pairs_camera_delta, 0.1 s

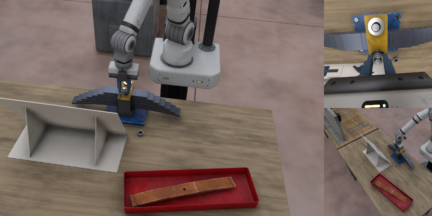R -152 -73 1415, -6 74 67, 99 10 -2, 24. Base. Camera 1059, 6 -74 -67

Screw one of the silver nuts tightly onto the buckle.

position x=+1 y=-1 z=+0 rotation rx=-1.9 ry=+21.8 rz=+20.4 grip=-24 | base forward=+0 left=+0 turn_left=+0.0
